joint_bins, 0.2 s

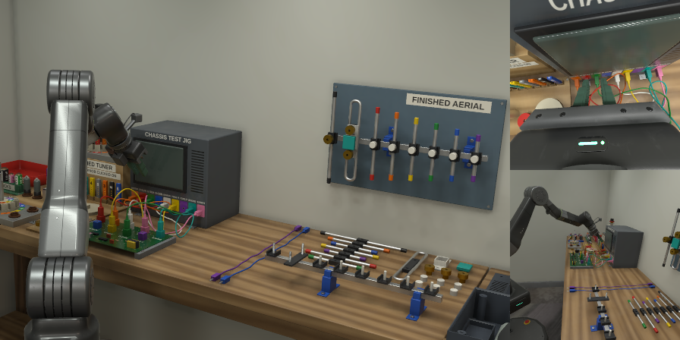R joints -84 44 62 -35 46 -120, 273 699 155, 46 45 -77, 68 -73 -2, 21. Torso joints 320. Base. Camera 99 -1245 644, 26 94 -24, 97 -25 4

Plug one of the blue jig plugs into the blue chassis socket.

135 115 130 143 153 152 48 128 128 128 128
